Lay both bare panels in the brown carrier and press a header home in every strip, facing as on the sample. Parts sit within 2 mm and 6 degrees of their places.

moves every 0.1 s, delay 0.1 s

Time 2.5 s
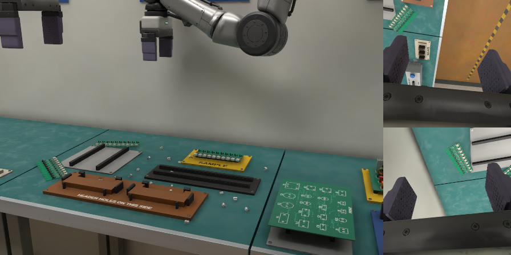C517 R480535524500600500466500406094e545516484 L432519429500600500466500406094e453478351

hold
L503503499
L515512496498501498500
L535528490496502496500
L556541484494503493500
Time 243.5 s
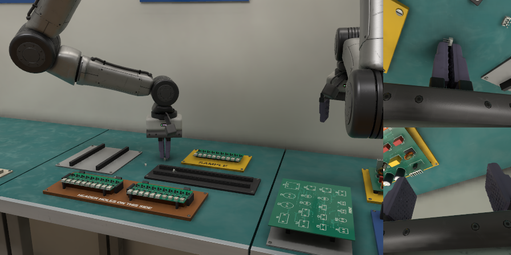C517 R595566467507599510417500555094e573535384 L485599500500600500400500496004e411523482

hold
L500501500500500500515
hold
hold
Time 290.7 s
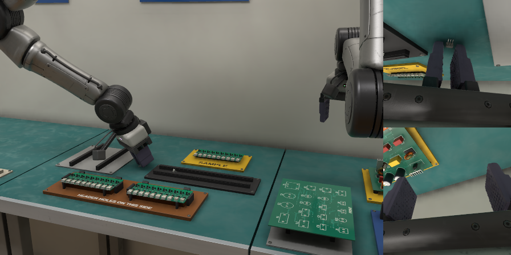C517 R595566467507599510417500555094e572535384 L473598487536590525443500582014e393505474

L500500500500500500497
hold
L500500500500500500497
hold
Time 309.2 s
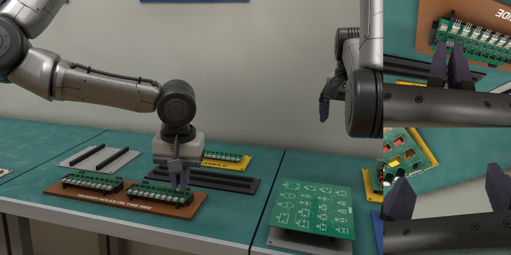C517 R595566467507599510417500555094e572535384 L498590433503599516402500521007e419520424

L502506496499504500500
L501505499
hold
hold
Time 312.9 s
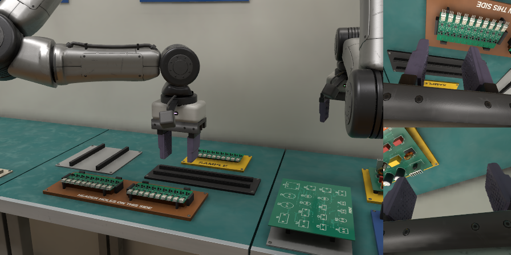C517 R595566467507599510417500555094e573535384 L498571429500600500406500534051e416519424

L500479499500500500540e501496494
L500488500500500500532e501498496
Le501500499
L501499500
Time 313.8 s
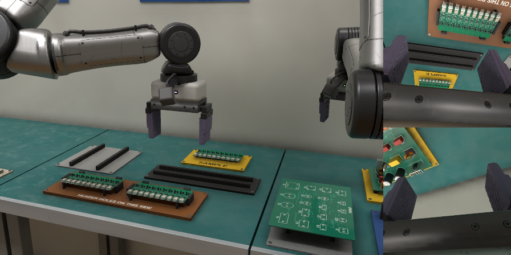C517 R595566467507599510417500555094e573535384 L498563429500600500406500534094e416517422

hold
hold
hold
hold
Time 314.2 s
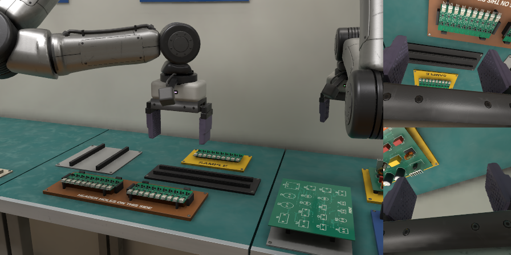C517 R595566467507599510417500555094e573535384 L498563429500600500406500534094e416517422

hold
hold
hold
hold
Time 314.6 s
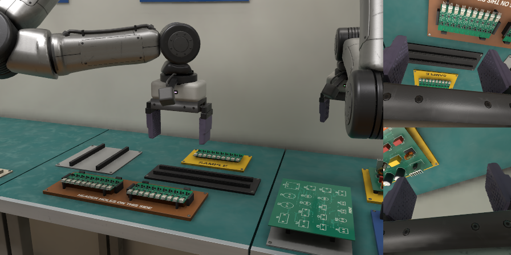C517 R595566467507599510417500555094e573535384 L498563429500600500406500534094e416517422

done
